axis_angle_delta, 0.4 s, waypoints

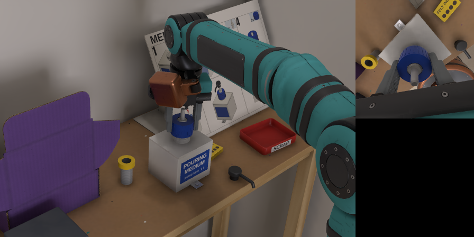R 627 -306 939, 0 0 -100, -65 -76 0, 50. Camera 20 561 1639, 49 -68 -54, -79 -61 5

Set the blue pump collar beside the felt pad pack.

position: -0.8 -0.6 7.0; rotation: 0.00 0.00 -1.00 22.4; gripper: 4.0
